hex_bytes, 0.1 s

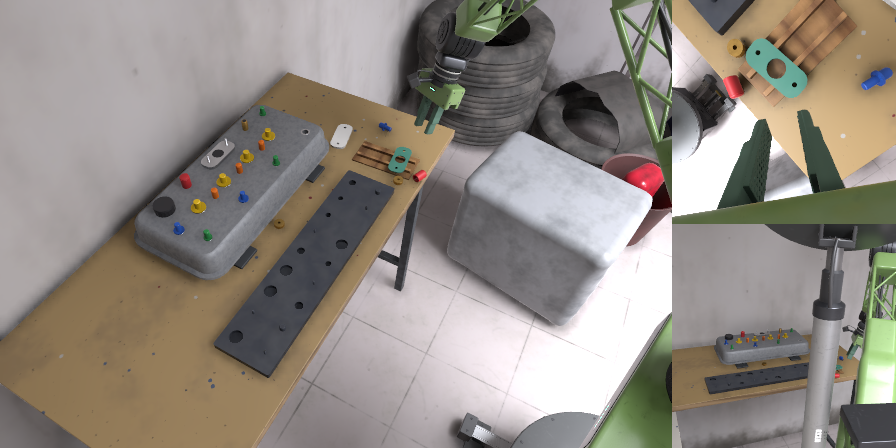R 220 851 1002, -25 95 -21, -55 4 84, 29. Camera 933, 0 77 63, 100 0 0

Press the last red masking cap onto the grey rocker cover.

84271E88780685179EB8F
